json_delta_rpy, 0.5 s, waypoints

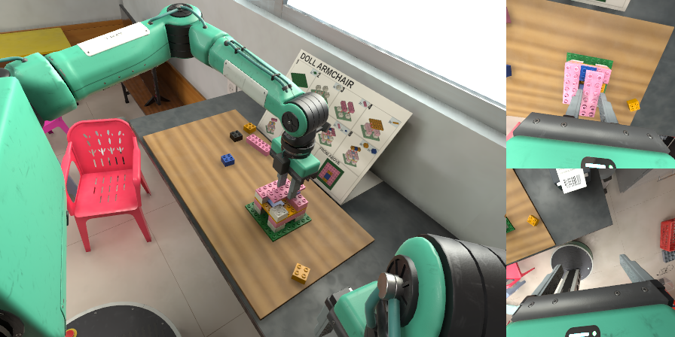R 443 -335 268, 0 0 -100, 0 -100 0, 110. L 591 51 124, 0 1 -100, 18 -98 -1, 31. Base. Camera 288 -346 642, 34 64 -69, 92 -39 8

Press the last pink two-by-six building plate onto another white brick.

{"right": {"position": {"x": -0.1, "y": 0.3, "z": -0.2}, "rotation": {"roll": -0.1, "pitch": 0.0, "yaw": 0.0}}, "left": {"position": {"x": 4.7, "y": -20.2, "z": -12.8}, "rotation": {"roll": -0.3, "pitch": -0.2, "yaw": 0.0}, "grip": 0.00}, "base": {"forward": -0.3, "left": 0.3, "turn_left": 0.0}}
